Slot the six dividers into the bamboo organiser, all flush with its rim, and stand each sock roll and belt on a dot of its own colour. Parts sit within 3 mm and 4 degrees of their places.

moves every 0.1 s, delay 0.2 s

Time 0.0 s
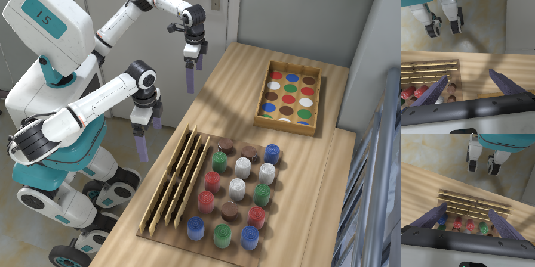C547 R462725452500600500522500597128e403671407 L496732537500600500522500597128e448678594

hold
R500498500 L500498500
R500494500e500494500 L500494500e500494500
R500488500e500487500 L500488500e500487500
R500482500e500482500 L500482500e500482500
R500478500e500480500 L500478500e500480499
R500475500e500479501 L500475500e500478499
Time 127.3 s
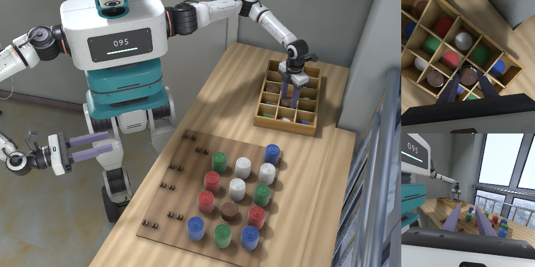C547 R431723453594500533533500406044e313696476 L593775552502600501549500413055e546694610

L499505500500500500490
L500509500
L500511500500500501500
L500509500e501503498
L500504500e500504499
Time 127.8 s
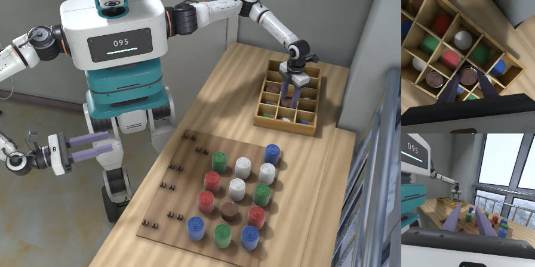C547 R431723453594500533533500406044e313696476 L593777552501600500549500413054e547694610

hold
hold
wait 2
L500501500500500500510
hold
hold
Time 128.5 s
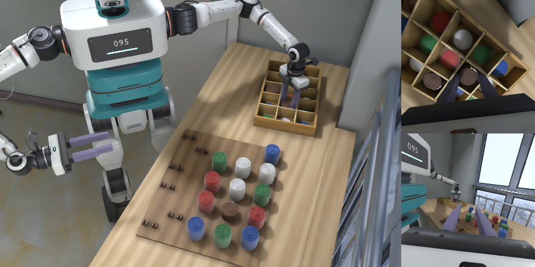C547 R431723453594500533533500406044e313696476 L593779552500600500549500413054e547695609

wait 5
L500501500500500500497
hold
hold
hold
hold
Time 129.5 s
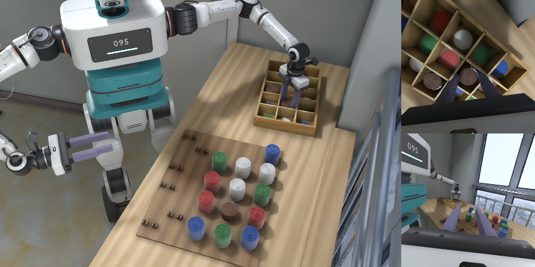C547 R431723453594500533533500406044e313696476 L593780552500600500549500413056e547695609

hold
L500494500
L500489500
L500492500
hold
L500500500
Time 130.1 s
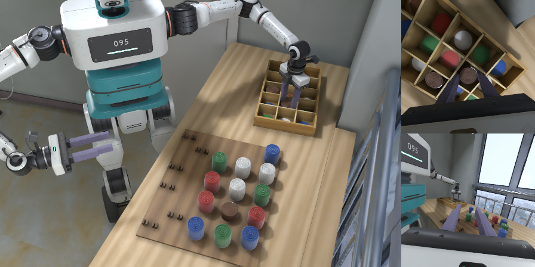C547 R431723453594500533533500406044e313696476 L593777552500600500549500413056e547695610

hold
L500500500500500500494
hold
hold
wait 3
L500499500
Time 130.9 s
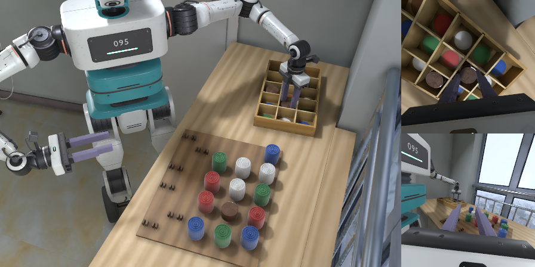C547 R431723453594500533533500406044e313696476 L593777552500600500549500413050e547695610

L500496500
L500493500
L500489500
L499487500
L500492500
L500498500
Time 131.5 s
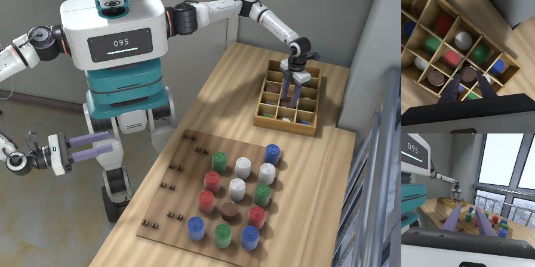C547 R431723453594500533533500406044e313696476 L593773552500600500549499413050e546695610

L500500500
hold
L500498500500500500517
L499489499e500503499
L497479495
L491473483
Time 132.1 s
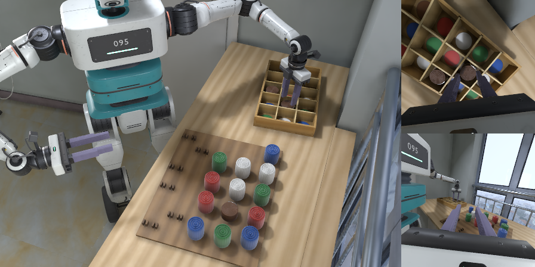C547 R431723453594500533533500406044e313696476 L593771552500600500549500413050e546694611

L484472469
L478478459
L476484454e518494475
L475489453
L474491452
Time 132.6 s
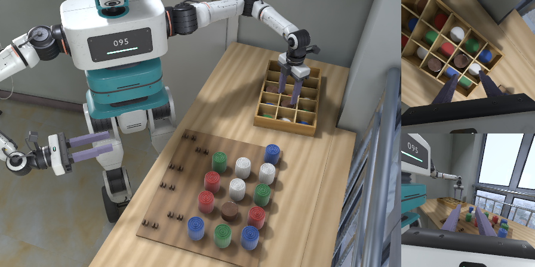C547 R431723453594500533533500406044e313696476 L586758540501600500549499413067e550692606

L474493453
L474494452
L474495452
L474496452
L475497452
